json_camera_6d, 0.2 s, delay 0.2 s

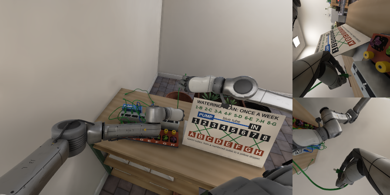R 180 -75 584, -23 -34 91, -97 11 -21, 0, tips 18 40 121, 19 61 123, 7 49 67, -11 46 60. L 181 105 740, 20 1 98, -97 -10 20, 0, tips 17 -38 134, 20 -61 136, 7 -49 67, -11 -47 60. Base. Head -19 42. Camera 715, 0 -74 -67
{"right": {"position": [0.180, -0.075, 0.584], "rotation": [0.024, 0.933, 0.358, -0.972, 0.105, -0.211], "gripper": 0.000, "thumb": [0.018, 0.040, 0.121], "index": [0.019, 0.061, 0.123], "middle": [0.007, 0.049, 0.067], "ring": [-0.011, 0.046, 0.060]}, "left": {"position": [0.181, 0.105, 0.740], "rotation": [-0.097, 0.995, 0.013, -0.974, -0.098, 0.203], "gripper": 0.000, "thumb": [0.017, -0.038, 0.134], "index": [0.020, -0.061, 0.136], "middle": [0.007, -0.049, 0.067], "ring": [-0.011, -0.047, 0.060]}, "base": [0.000, 0.000, 0.000], "head": [-0.328, 0.732]}

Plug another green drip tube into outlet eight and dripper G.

{"right": {"position": [0.180, -0.074, 0.585], "rotation": [0.022, 0.933, 0.358, -0.972, 0.104, -0.211], "gripper": 0.000, "thumb": [0.024, 0.051, 0.117], "index": [0.021, 0.049, 0.117], "middle": [0.007, 0.049, 0.067], "ring": [-0.011, 0.047, 0.059]}, "left": {"position": [0.181, 0.109, 0.741], "rotation": [-0.098, 0.995, 0.013, -0.974, -0.098, 0.204], "gripper": 0.000, "thumb": [0.019, -0.060, 0.126], "index": [0.022, -0.038, 0.126], "middle": [0.007, -0.049, 0.067], "ring": [-0.011, -0.047, 0.060]}, "base": [0.000, 0.000, 0.000], "head": [-0.326, 0.732]}
